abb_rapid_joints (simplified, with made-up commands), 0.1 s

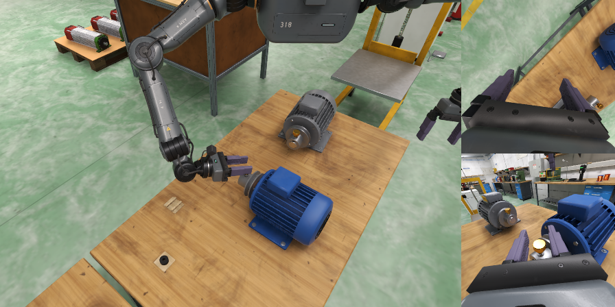R joints 59 53 -110 78 -13 69 -156, 378 -193 172, -25 96 -16, 96 26 8, 41. L joints -12 94 -1 126 -66 -2 -56, 352 405 283, 13 -13 -98, -3 -99 13, 94. Torso joints 652. Base. Camera 1057 -233 924, -70 -1 -72, -2 100 0
T_ROB_R: MoveAbsJ [58.7,52.8,-110.3,77.8,-13.2,69.1,-156.0], v10, fine, tool0;
T_ROB_R: g_MoveTo 40.7;
T_ROB_L: MoveAbsJ [-12.3,94.1,-0.8,125.5,-66.3,-2.3,-56.1], v10, fine, tool0;
T_ROB_L: g_MoveTo 94.0;
Set_torso [651.6];
Set_base [0.0,0.0,0.0];

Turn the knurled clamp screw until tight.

T_ROB_R: MoveAbsJ [69.7,56.1,-118.1,88.4,-18.7,53.3,-160.2], v500, fine, tool0;
T_ROB_L: MoveAbsJ [-12.1,94.1,-1.0,125.6,-66.4,-2.4,-56.1], v10, fine, tool0;
Set_base [-0.1,-0.1,0.0];
